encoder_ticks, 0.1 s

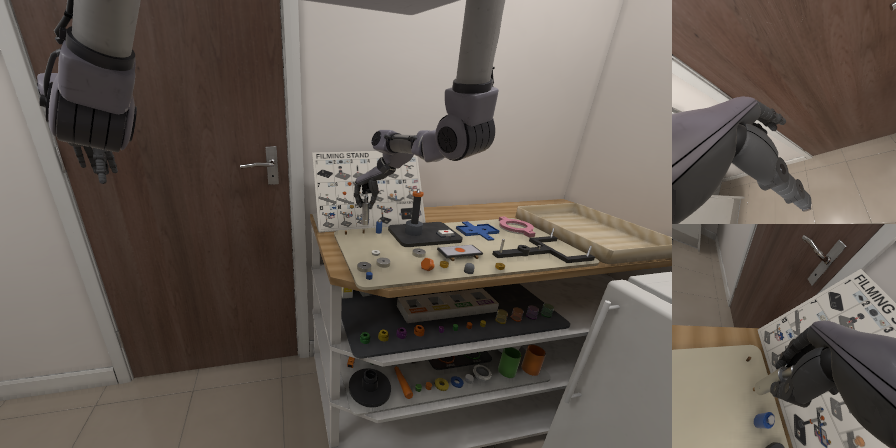R joints 3 12 82 34 -54 -40, 473 -302 120, 0 -1 -100, 87 50 0, 18, tips 15 29 124, 22 62 125, 5 62 126, -11 40 60, -27 38 54. L joints 21 21 79 22 -64 -4, 592 425 272, 0 0 -100, -100 0 0, 96, tips 15 12 123, 26 -105 124, 5 -106 125, -16 -106 122, -40 -102 103. Torso joints 788. Base. Camera -395 246 471, 83 -41 -38, -44 -90 1
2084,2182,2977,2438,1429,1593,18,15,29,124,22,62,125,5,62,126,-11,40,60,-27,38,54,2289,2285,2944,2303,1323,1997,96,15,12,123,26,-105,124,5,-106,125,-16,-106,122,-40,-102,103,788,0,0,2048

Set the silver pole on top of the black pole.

2053,2262,3082,2531,1340,1572,3,16,48,118,21,54,122,5,51,121,-11,41,57,-27,39,52,2288,2284,2944,2303,1323,1998,96,15,12,123,26,-105,124,5,-106,125,-16,-106,122,-40,-102,103,788,0,0,2048
